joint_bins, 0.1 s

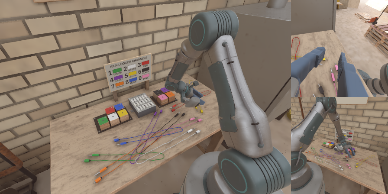R joints 16 40 112 -56 65 -22, 402 -301 175, -45 -65 -61, -78 62 -10, 41. Torso joints 283. Base. Camera 45 324 760, 66 -40 -64, -54 -84 -3

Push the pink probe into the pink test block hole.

123 139 131 111 130 133 118 128 128 128 128
